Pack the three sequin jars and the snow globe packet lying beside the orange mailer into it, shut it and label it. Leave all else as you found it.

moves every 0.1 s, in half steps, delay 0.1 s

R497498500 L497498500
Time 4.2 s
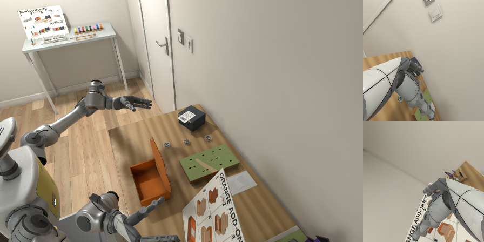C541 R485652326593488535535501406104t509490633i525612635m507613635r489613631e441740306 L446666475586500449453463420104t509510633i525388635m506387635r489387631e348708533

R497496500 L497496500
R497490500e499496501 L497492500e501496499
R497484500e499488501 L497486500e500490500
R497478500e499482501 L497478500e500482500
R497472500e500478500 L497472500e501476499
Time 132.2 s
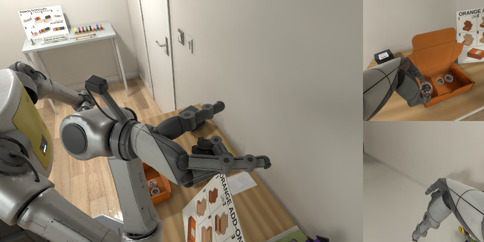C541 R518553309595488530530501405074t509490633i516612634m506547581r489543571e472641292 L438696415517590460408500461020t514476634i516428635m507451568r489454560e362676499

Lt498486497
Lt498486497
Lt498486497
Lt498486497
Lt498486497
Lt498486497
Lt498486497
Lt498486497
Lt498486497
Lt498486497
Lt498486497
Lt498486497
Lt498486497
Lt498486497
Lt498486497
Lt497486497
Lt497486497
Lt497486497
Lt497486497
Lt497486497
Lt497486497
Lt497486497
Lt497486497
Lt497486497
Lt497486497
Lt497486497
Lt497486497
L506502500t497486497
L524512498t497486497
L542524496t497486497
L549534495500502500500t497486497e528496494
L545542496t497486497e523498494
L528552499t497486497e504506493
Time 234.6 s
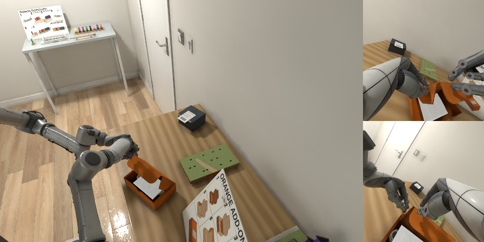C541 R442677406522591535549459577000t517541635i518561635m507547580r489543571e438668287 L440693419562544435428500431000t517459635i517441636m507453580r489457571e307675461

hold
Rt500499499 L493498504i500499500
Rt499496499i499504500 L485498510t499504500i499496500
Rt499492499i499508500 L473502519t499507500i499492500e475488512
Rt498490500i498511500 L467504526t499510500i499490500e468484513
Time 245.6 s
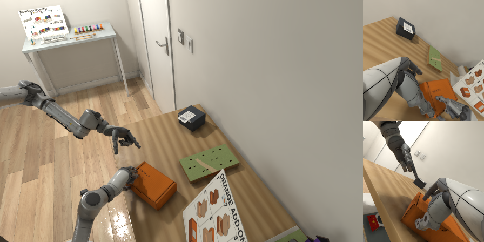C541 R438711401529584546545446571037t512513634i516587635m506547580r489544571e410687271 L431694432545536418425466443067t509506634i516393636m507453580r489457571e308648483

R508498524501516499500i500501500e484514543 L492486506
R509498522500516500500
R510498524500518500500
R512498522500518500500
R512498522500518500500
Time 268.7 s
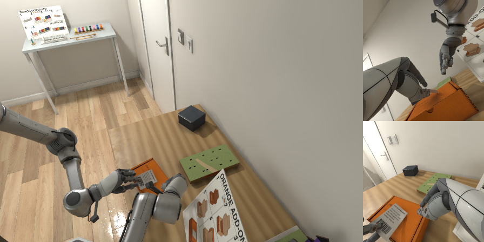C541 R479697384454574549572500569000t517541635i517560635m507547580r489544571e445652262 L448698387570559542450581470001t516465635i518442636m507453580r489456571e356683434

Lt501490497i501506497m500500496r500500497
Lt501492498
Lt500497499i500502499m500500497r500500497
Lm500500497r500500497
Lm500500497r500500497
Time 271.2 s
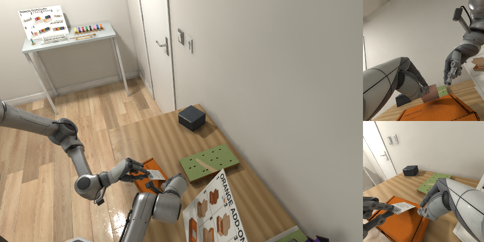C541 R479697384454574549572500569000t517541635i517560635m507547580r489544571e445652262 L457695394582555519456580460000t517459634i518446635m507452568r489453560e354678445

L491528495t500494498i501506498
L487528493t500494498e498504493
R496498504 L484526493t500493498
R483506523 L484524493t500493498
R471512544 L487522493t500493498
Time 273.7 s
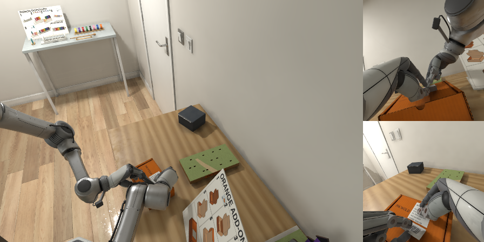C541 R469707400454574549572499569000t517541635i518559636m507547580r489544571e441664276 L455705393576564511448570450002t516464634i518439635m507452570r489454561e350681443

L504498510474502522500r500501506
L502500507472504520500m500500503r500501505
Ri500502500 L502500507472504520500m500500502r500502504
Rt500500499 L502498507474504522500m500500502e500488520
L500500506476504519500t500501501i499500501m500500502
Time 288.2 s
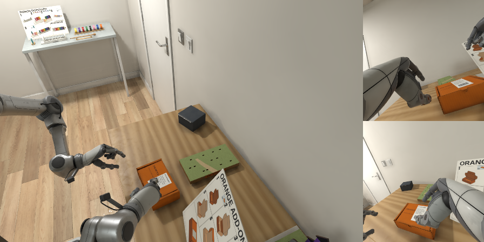C541 R460677368475564573587483545029t513520634i516583635m507547580r489543571e416669240 L424694415578562509446573458029t513481634i516418635m507453580r489457571e330662473

R487488482 L476470563486500497500e454442542
Rt499495500 L484480543490500499500e469458526
L492488520
L496496504
hold
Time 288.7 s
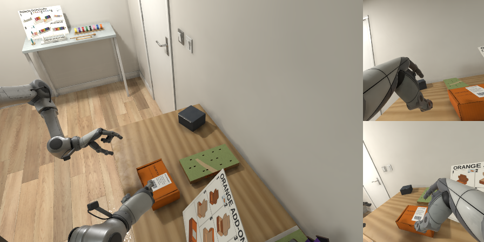C541 R457674364478562576588479542046t512508634i516593635m507547580r489543571e410670236 L419687429578562501447568449046t512492634i516407635m507453580r489457571e319648483

hold
L499498499
hold
R499500499
R500500497 L500498497
hold
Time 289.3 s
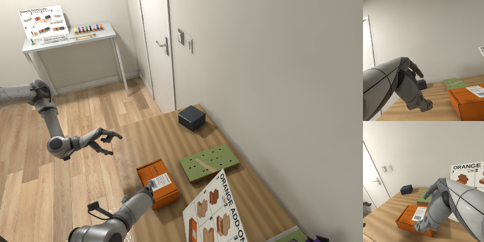C541 R457674364478561576588479542047t512508634i516593635m507547580r489543571e410670236 L419687429579562502447568449046t512492634i516407635m507453580r489457571e319648483

hold
hold
hold
hold
hold
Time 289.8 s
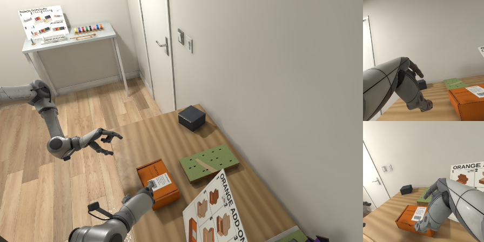C541 R457674363478561576588479542047t512508634i516593635m507547580r489543571e410670236 L419687429579562502447568449046t512492634i516407635m507453580r489457571e319648483

hold
hold
hold
hold
hold
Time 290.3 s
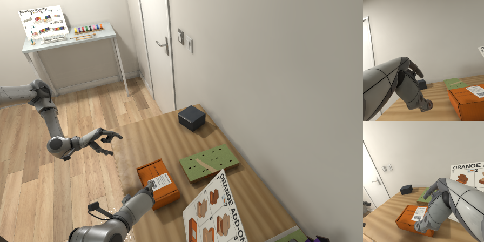C541 R457674363478561576588479542047t512508634i516593635m507547580r489543571e410670236 L419687429579562502447568449046t512492634i516407635m507453580r489457571e319648483

done
